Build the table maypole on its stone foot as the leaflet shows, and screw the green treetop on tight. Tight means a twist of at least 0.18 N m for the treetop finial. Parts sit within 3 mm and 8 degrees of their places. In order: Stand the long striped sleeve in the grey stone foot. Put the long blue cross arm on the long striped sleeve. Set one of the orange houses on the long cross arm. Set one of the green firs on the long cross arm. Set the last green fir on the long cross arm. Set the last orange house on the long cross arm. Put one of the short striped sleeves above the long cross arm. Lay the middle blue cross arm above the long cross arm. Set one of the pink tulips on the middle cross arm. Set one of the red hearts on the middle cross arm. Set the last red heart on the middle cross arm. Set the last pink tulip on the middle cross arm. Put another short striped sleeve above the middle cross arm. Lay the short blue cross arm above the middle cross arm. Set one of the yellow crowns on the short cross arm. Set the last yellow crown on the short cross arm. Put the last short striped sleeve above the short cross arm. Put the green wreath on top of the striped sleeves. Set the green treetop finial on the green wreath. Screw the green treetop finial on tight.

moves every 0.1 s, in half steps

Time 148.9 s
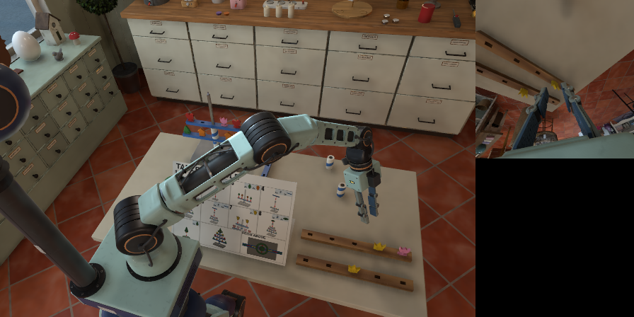C547 R590735399523592469578501562033e506628382

R554518455499464497500
R556518456501462498500
R556520456501462498500
R556520456501462498500
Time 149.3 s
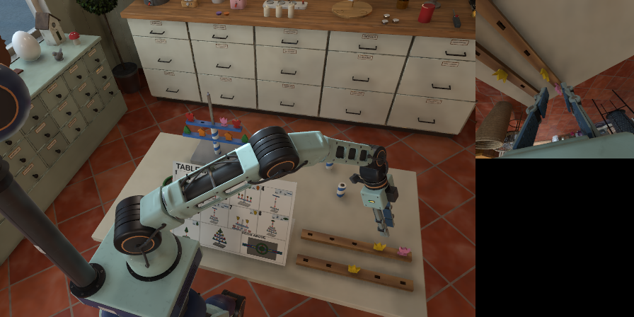C547 R602740389532592477557501582033e510631373

R554522460500462500500
R553526461500464500500
R549534464501464498500
R534548474499474497500
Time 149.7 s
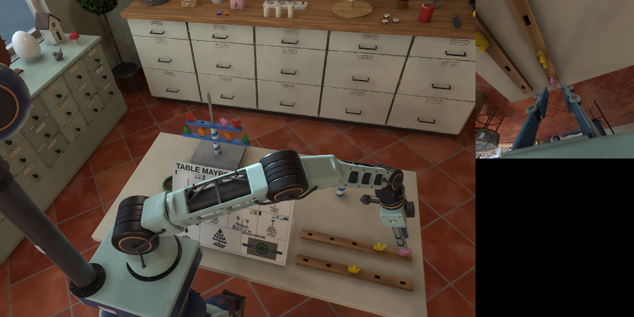C547 R613746381537592486533501594033e515638363

R521560484499484497500
R509560496501492498500
R503548499
R500528500
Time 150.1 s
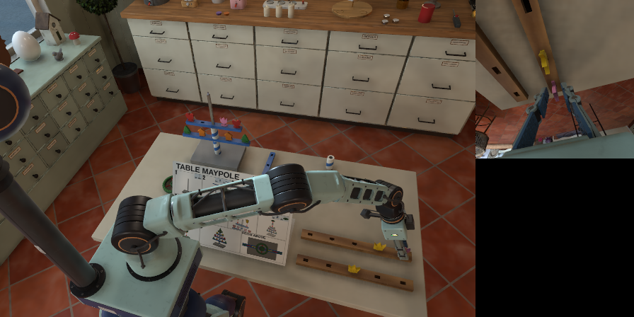C547 R614757379538592488529500596033e517647361

hold
hold
hold
R500500500500500500467
hold
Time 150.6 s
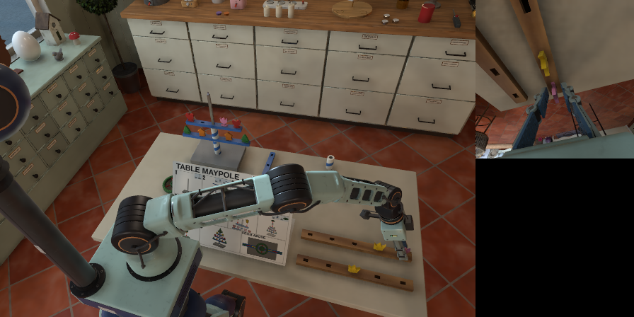C547 R614758380538592488529500596033e517648362

hold
hold
hold
hold
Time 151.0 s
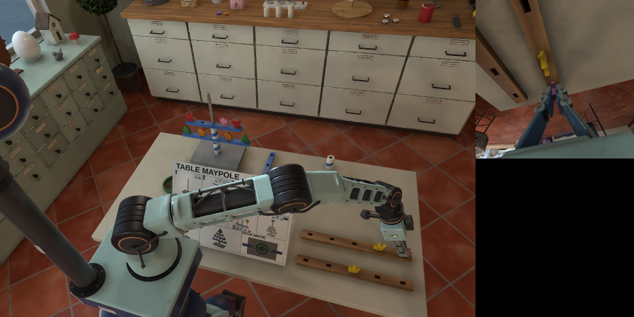C547 R614758380538592488529500596007e517648362

R500496500
R500478500
R495458504
R478442522
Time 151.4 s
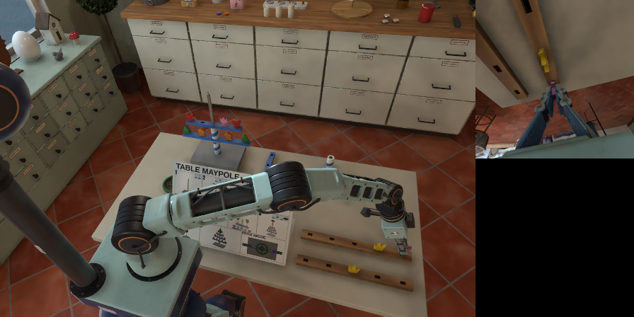C547 R614755380538592488529500596007e516644361

R458442545e479434513
R439448561e471428525
R425460565e466430534
R418468565e462434538
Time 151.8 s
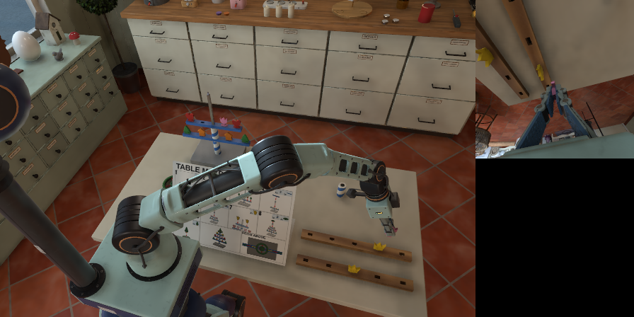C547 R604743390539591489528500596007e510628366

R416472564e461440540
R413476565e459446539
R413476562e459452539
R410478563e454454538
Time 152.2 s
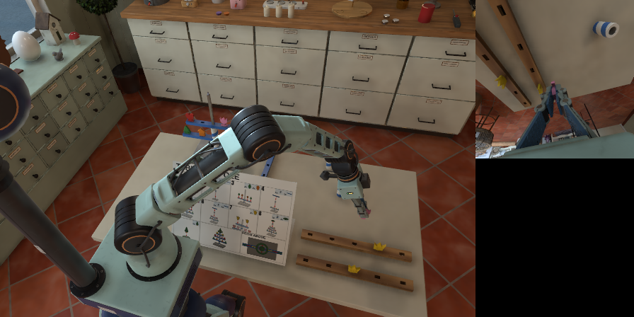C547 R583737405539591489528500596007e501615375

R410476563e455458537
R410478563e455462534
R411478561e456466532
R408478562e455468529
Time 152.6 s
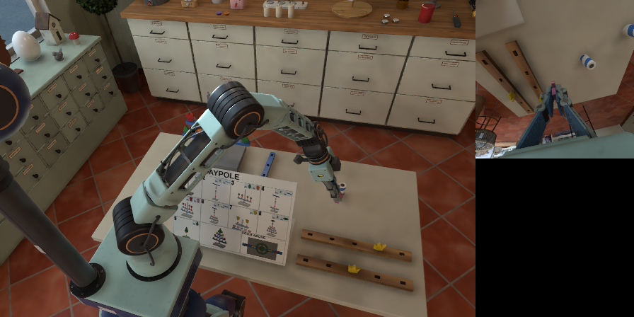C547 R566732417539592488528500596007e490606383

R410478559
R408478558
R406478558
R408478558
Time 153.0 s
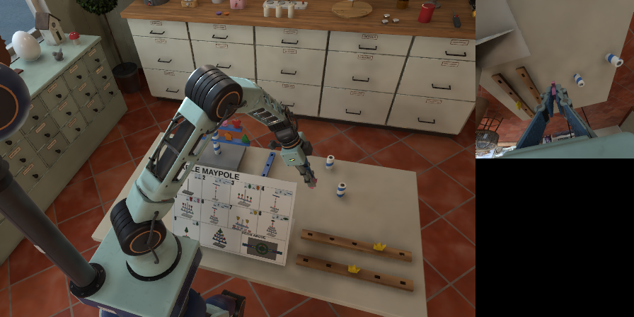C547 R543726432539591488528500596007e480600389

R409478556
R408476555
R407476557
R408478555
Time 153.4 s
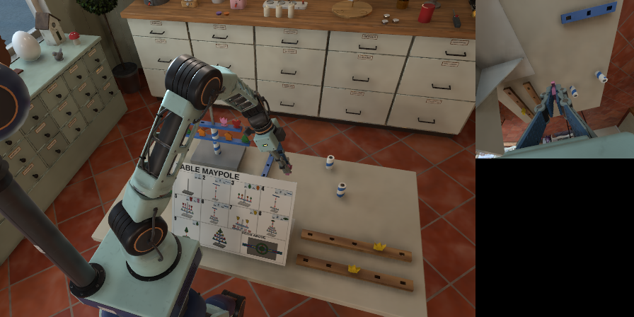C547 R524721444539591488528500596007e470596394

R407476557
R408476555
R408476555e474500520
R407476557
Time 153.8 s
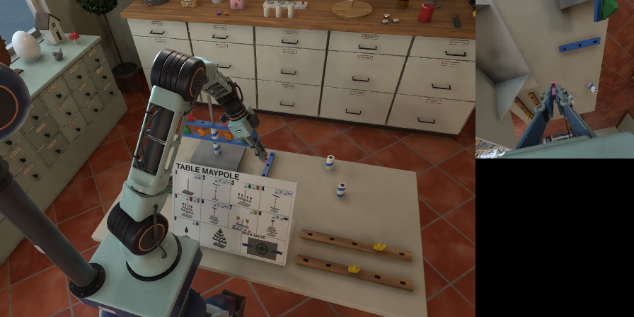C547 R503716456539591488528500596007e463595398

R409478556
R408478558
R409478556499498502500
R409478556
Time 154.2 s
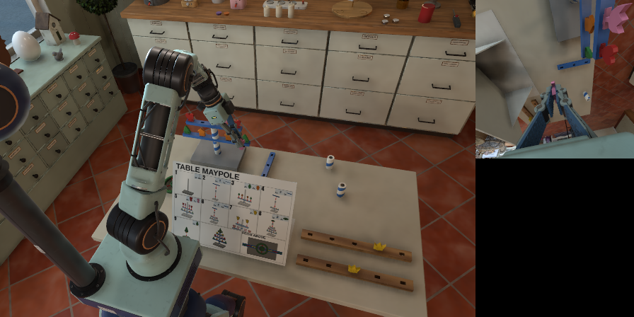C547 R486711467539591488528501596007e456596404

R409478560
R410478563
R413480562
R415480566
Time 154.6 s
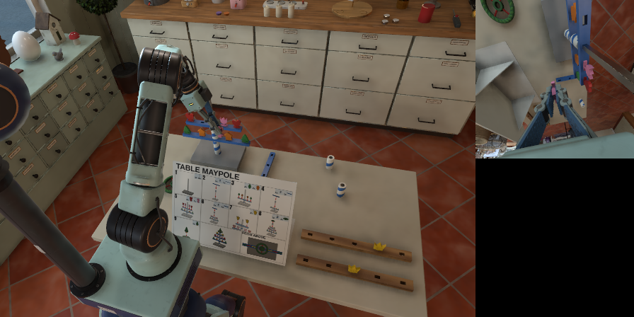C547 R464706482538592487528502596007e449601413

R420480574
R431482582503502499500
R444486588
R465502584
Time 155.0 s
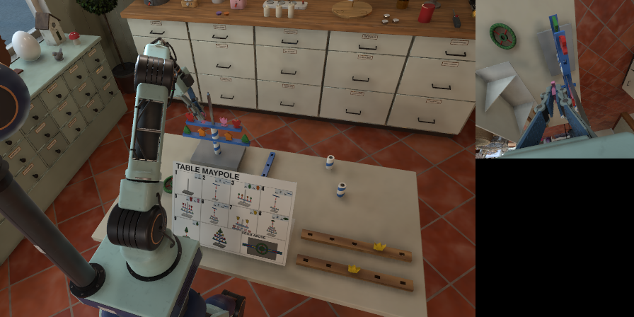C547 R449702497538592487529501596007e440613426

R486520571501500498500
R499536541
R500542516
R501528503
